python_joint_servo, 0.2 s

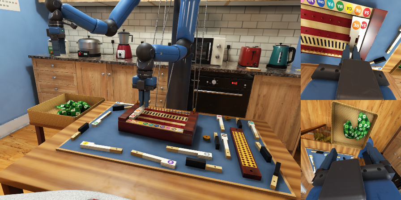R joints -6 35 78 0 -114 36, 622 -159 293, 0 0 -100, -50 -87 0, 94. L joints 13 -2 98 0 -96 18, 412 294 105, 0 0 -100, 52 -85 0, 12. Torso joints 834. Base. Camera 886 913 401, -60 -73 -33, -78 63 3
right.servo_j([-0.103, 0.618, 1.365, 0.000, -1.986, 0.628])
right.gripper.move(0.094)
left.servo_j([0.229, -0.043, 1.713, -0.003, -1.670, 0.320])
left.gripper.move(0.012)
torso.move(0.834)
base.move(0.000, 0.000, 0.000)

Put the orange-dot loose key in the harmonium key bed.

right.servo_j([-0.103, 0.617, 1.365, 0.000, -1.986, 0.628])
left.servo_j([0.228, -0.043, 1.711, -0.003, -1.667, 0.324])
left.gripper.move(0.007)
